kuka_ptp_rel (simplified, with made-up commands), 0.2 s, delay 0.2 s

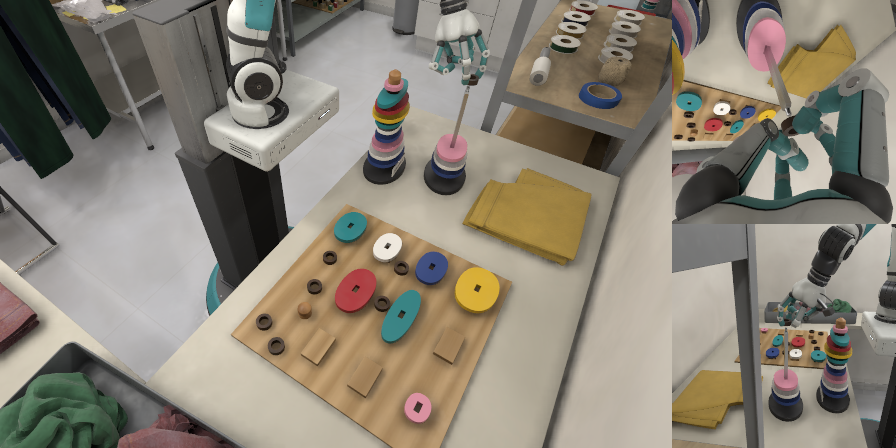R joints -51 8 109 -30 56 85, 457 330 321, 42 -14 -90, 85 -28 44, 47, tips 0 28 100, 26 -8 108, 23 25 149, -22 24 148, -26 -8 108. Torso joints 690. Base. Camera 719 -626 842, -37 54 -76, 83 56 0

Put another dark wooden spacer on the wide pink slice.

PTP_REL {A1 -0.07, A2 0.56, A3 0.51, A4 -0.38, A5 -0.90, A6 0.72}
GRIP(32.3)
